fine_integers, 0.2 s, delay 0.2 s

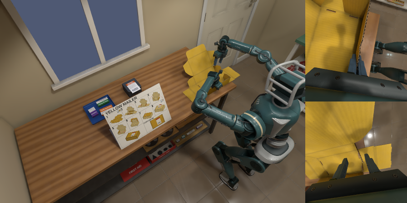R 610 -112 973, -3 6 -100, -3 -100 -6, 50. L 454 34 895, -1 -43 -90, -100 1 0, 3. Base. Camera -163 1001 2095, 53 -31 -79, -56 -83 -5
61008,-11190,97323,-30777,431,426,5033,45410,3391,89523,19636,-19823,4441,296,0,0,0

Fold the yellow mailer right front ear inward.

60312,-12263,95472,-31059,286,1292,4733,45432,3389,89382,19615,-19801,4395,578,-4,8,1
